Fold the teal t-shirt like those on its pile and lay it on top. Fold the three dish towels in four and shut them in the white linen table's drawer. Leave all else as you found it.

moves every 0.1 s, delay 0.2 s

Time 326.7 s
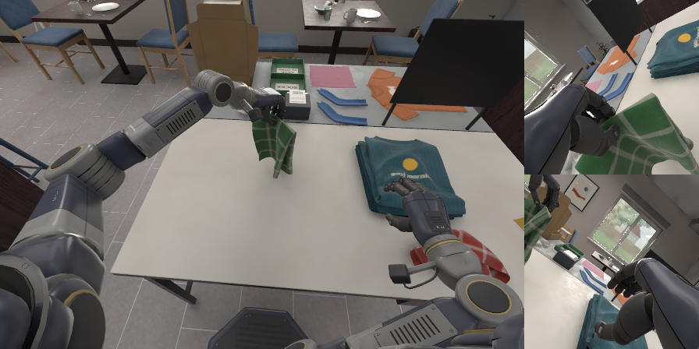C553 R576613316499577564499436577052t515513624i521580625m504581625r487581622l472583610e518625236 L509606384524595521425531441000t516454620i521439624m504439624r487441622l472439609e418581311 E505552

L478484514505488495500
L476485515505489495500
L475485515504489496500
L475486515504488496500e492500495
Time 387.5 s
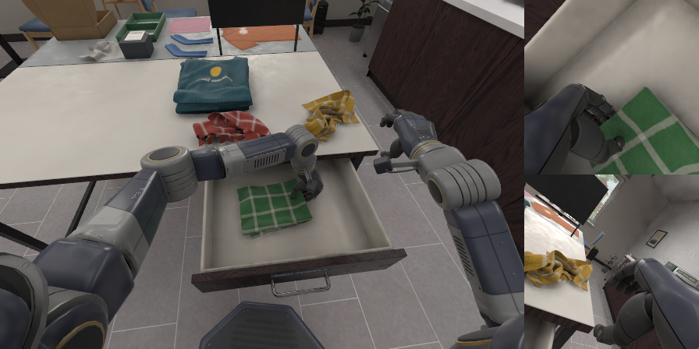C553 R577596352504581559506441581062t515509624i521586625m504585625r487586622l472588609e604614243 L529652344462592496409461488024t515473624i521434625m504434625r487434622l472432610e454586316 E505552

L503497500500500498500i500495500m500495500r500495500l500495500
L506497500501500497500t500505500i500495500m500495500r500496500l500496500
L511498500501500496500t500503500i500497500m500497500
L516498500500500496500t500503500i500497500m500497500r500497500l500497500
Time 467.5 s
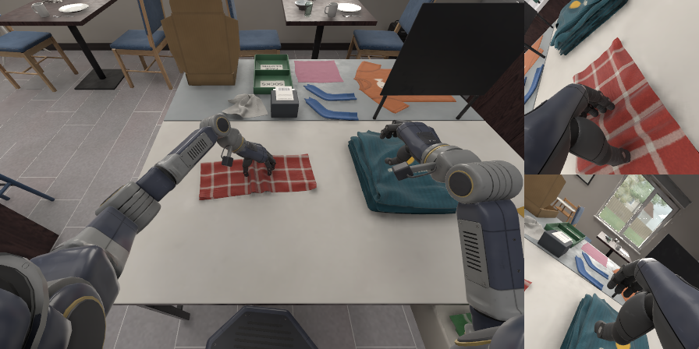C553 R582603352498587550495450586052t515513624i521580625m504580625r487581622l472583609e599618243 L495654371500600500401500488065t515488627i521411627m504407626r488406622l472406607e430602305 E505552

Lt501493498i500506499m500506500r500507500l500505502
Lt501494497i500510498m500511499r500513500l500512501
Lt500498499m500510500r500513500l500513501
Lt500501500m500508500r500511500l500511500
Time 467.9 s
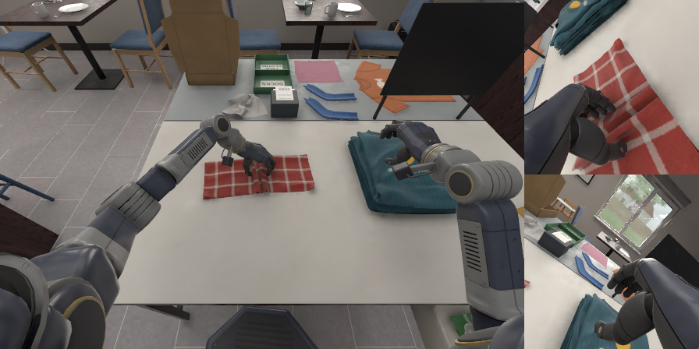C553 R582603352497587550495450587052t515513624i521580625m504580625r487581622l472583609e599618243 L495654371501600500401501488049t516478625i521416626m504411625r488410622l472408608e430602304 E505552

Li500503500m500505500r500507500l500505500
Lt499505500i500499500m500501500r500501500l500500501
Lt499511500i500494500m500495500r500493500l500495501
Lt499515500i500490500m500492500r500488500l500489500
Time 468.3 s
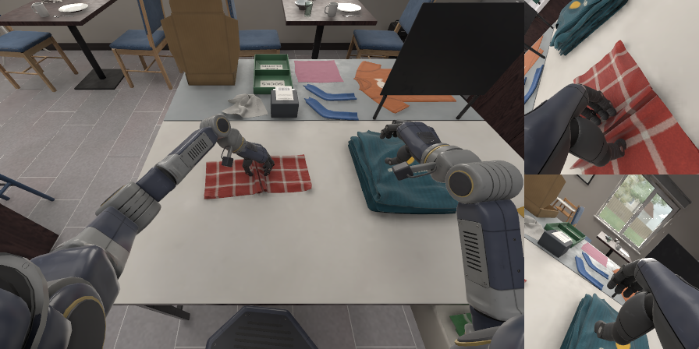C553 R582603352497587550495450587052t515513624i521580625m504580625r487581622l472583609e599618243 L495654371501600500401501488039t516476624i521424625m504421625r488425622l473423609e430603304 E505552

Lt500514500i500490500m500492500l501493499
Lt500511500i500492500m500494500l500494499
Lt500507500
Lt500505501i501497500m500497501
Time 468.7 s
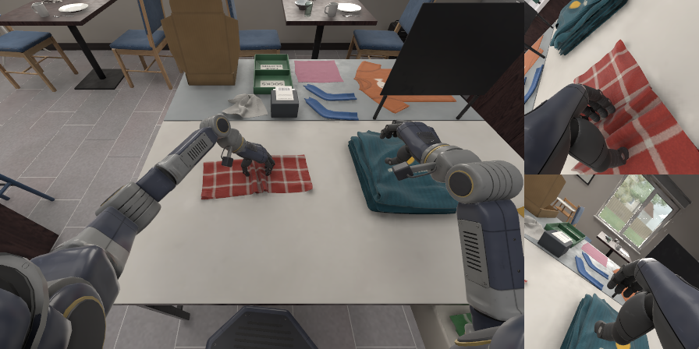C553 R582603352498587550495450586052t515513624i521580625m504580625r487581622l472583609e599618243 L495654371501600500401501488059t515490624i521416625m504415625r488415622l473413610e430603304 E505552

Lt500498501i500502500m500502501r500502500l500503500
Lt500488500i500505500r500505500l500506500
Lt501479499i500510500m500505500
Lt501475497i500511500m500506499
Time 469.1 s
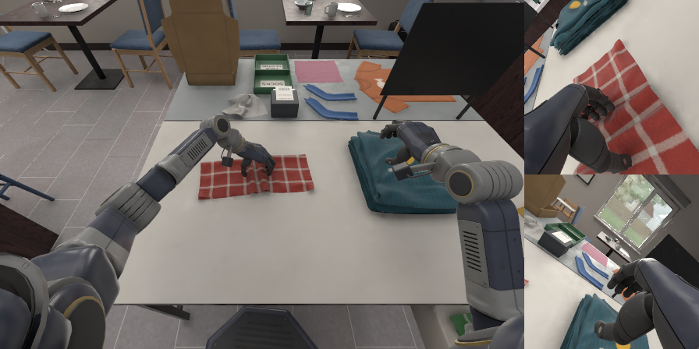C553 R582603352498587550495450587052t515513624i521580625m504580625r487581622l472583609e599618243 L495654371501600500401501488070t515497624i521412625m504412625r488414622l472411609e430603304 E505552

Lt502479496i500512499m500508499r500504500l500503500
Lt501488498i500509499m500508499r500507500l500507500
Lt500497500m500506500r500508500l500507500
Lt499504501i500501500r500504500l500504500
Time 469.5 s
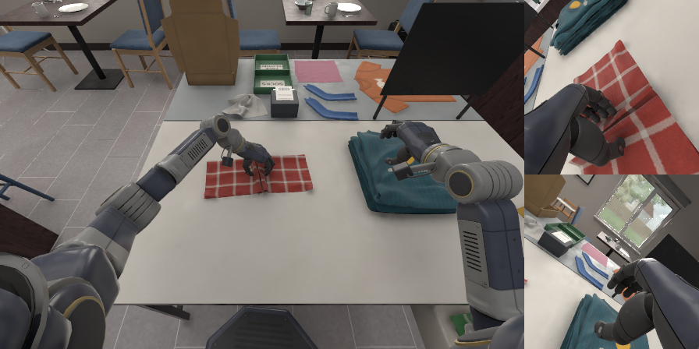C553 R582603352497587550495450587052t515513624i521580625m504580625r487581622l472583609e599618243 L495654371501600500401501488035t516471622i521424625m504419624r488419622l472417609e430603304 E505552

Lt499512502i500496501m500499501r500499500l500498500
Lt499516502i500493501m500497501r500495500l500496500
Li500493501l500496500
Lt500510501i500494501
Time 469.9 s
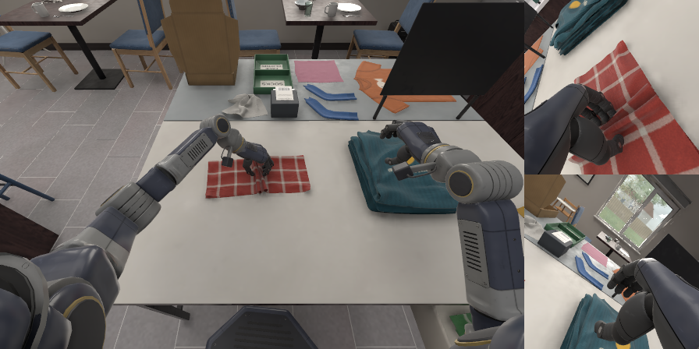C553 R582603352497587550495450587052t515513624i521580625m504580625r487581622l472583609e599618243 L495654371501600500401501488031t516472623i521428625m504424624r488425622l472423609e430603304 E505552

Lt500507501i500495501m500498501
Li500496500
Lt500499500i500501500m500502500r500503500l500502500
Lt500490499i500505499r500506500l500506500
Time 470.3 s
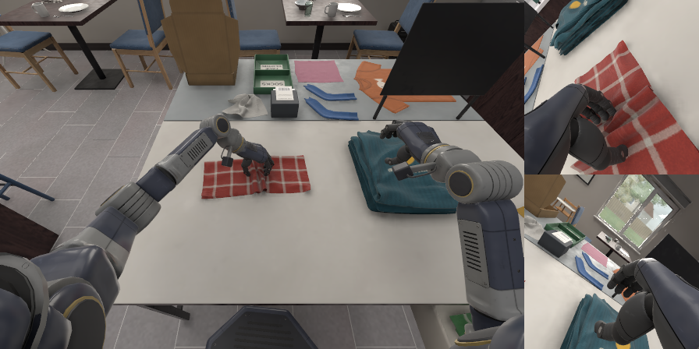C553 R582603352498587550495450586052t515513624i521580625m504580625r487581622l472583609e599618243 L495654371501600500401501488049t515485624i521422626m504421625r488421622l472419609e430603304 E505552

Lt501481497i500510499m500504499
Lt502477495i500512498m500506498
Lt502481496i500511498m500507499r500504500l500503500
Li500508499m500506500r500505500l500505500
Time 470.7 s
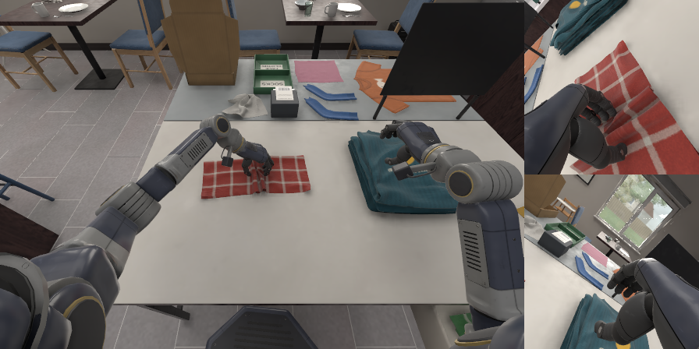C553 R582603352497587550495450587052t515513624i521580625m504580625r487581622l472583609e599618243 L495654371501600500401501488039t515478624i521426625m504423625r488426622l472424609e430602304 E505552

Li500506499m500505500r500506500l500506500
Lt499498500m500504500r500506500l501506500
Lt499498500i500504500m500504500
Lt499497500i500504500m500503500r500504499l500503500
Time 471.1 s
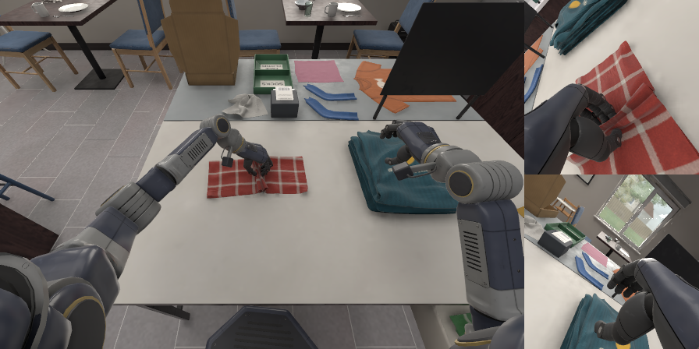C553 R582603352498587550495450587052t515513624i521580625m504580625r487581622l472583609e599618243 L495655371501600500401501488013t517461620i521436624m504431624r488431622l472429609e430603304 E505552

Lt500495499i500505500m500504500r500503499l500503500
Lt500492498i500507499m500504500r500503500l500503500
Lt500491497i500507498m500504499r500503500l500504500
Lt500490497i499508498m500504500r500504500
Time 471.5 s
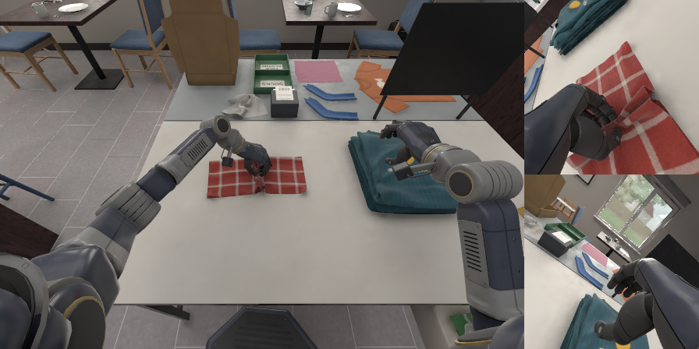C553 R582603352498587550495450586052t515513624i521580625m504580625r487581622l472583609e599618243 L495654371501600500401501488009t516460621i521439624m504435624r488436621l472434609e430603304 E505552

Lt500490496i499509497m500504499l500503500
Lt500489496r500503500
L499501499i500510497m500504499r500503500l500502500
hold
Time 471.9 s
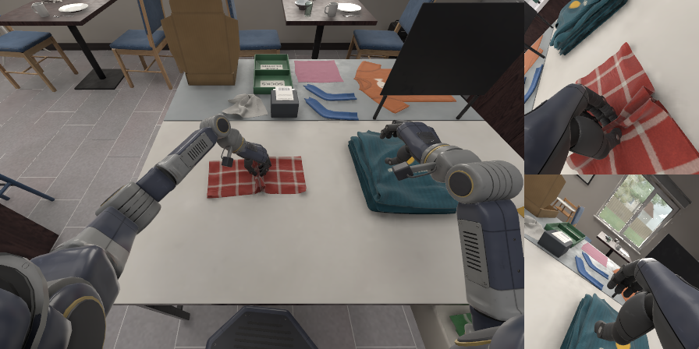C553 R582603352497587550495450586052t515513624i521580625m504580625r487581622l472583609e599618243 L495654371501600500401501488006t517460621i520439624m504439624r488440622l472439609e430603304 E505552

hold
Lt500488495l500501500
Lt500487495i500510497
Lr500502500
Lm500503499l500501500
Li499510497
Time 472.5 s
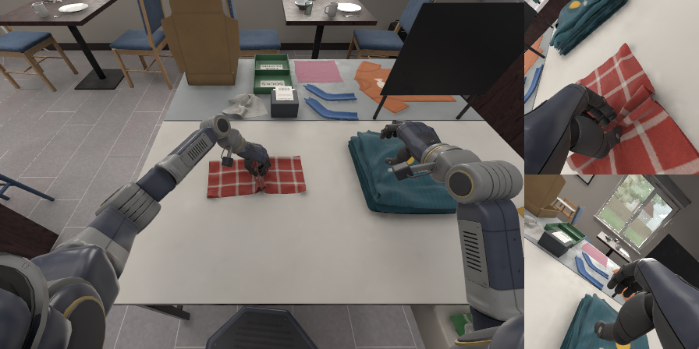C553 R582603352497587550495450587052t515513624i521580625m504580625r487581622l472583609e599618243 L495654371501600500401501488004t517459621i521440624m504440624r487442622l472441609e430603304 E505552

Lm501504499r500502499
hold
Ll500501500
Lt500487495i500510497m500503499
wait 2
Li500511497m500504499r500502500
Lt500488496i500510497
Lt499494498i500507498m500502499r501500500l500498500
Lt498506501i500499499m500497500r500495500l500494500
Lt498510502i500496500m500495501r500493499l500493500
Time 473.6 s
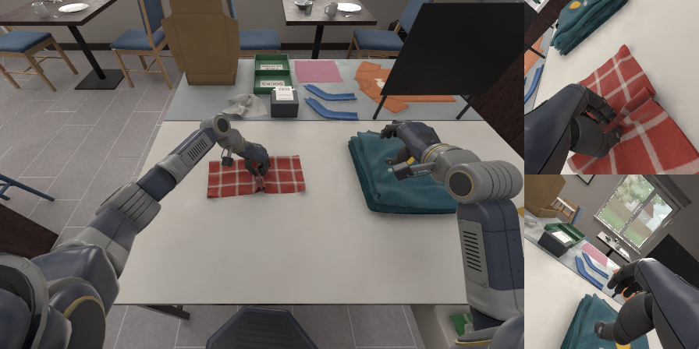C553 R582603352497587550495450586052t515513624i521580625m504580625r487581622l472583609e599618243 L495654371501600500401501488003t517459622i521441625m504441625r487444622l472442609e430603304 E505552

Lt498511502i500495500l501494500
Lt498509502i500495501
Lt499511501i500493501m500494501r500496500l500495500
Lt499510501i500493501m500494501
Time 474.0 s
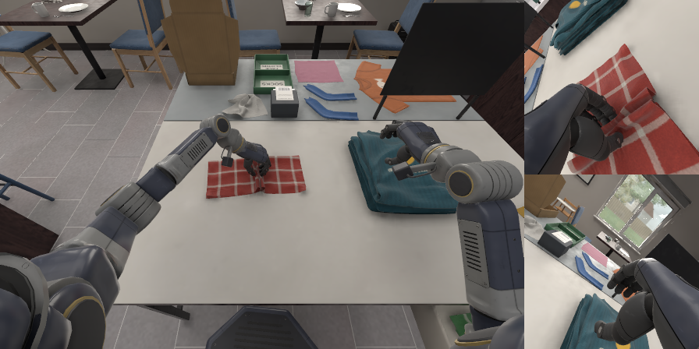C553 R582603352498587550495450586052t515513624i521580625m504580625r487581622l472583609e599618243 L495654371501600500401501488014t515467624i521438625m504438625r487437621l472435609e430603304 E505552

Lt499509501m500494501
Lm500496500
Lt500507500i500495500m500494500r500496500l500497500
Li500495500
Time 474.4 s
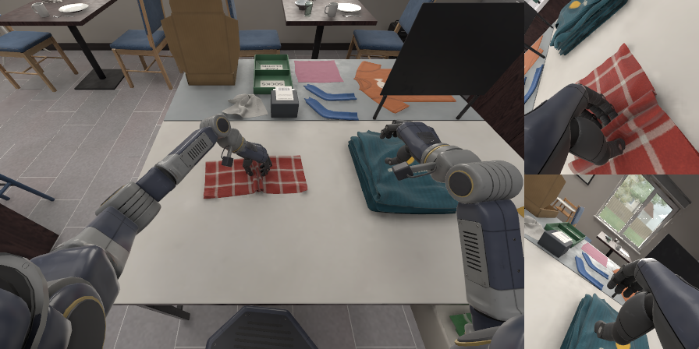C553 R582603352498587550495450586052t515513624i521580625m504580625r487581622l472583609e599618243 L495654371501600500401501488029t514476625i521432625m504432626r487434621l472431609e430602304 E505552

Lt501509500i500493500m500493500r500494500l500495500
Li500494500
Lt501508500i500492500m499493500r500495500l500494500
hold
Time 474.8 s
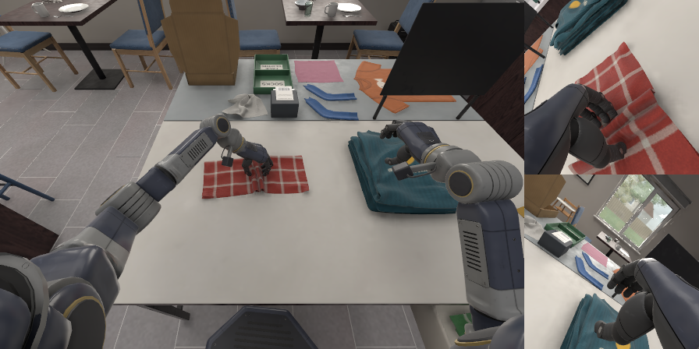C553 R582603352497587550495450587052t515513624i521580625m504580625r487581622l472583609e599618243 L495654371501600500401501488041t515482624i521426625m504426625r487428621l472427609e430602304 E505552

Lt500508500i500493500m500493500r500495500l500494500
Lr500496500
Lt500507499i500493499m500493499r500494500l500495500
hold
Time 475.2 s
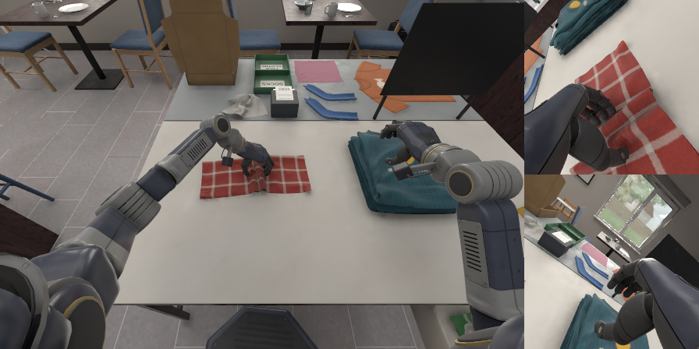C553 R582603352498587550495450586052t515513624i521580625m504580625r487581622l472583609e599618243 L495654371501600500401501488052t515487624i521420625m504420625r487424621l472421609e430602304 E505552

Lt501507499i500493499m500493499r500494500l501496500
Li500495500m500495500l501496500
Lt501507500i500494500m500493500r500494500
Lm500496501
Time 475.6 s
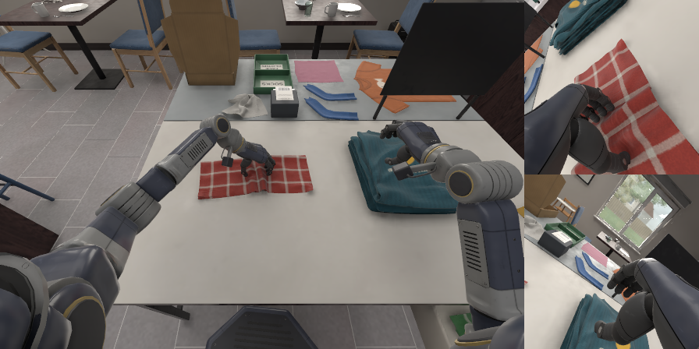C553 R582603352497587550495450587052t515513624i521580625m504580625r487581622l472583609e599618243 L495654371500600500401500488068t515495623i521412624m504412624r487417621l472415609e430603304 E505552

Lt500506500i500494500m500494501r500495500l500495499
Li500497500
Lt499505501i500499501m501493501r500494500l500493498
Lt500500501i500502501
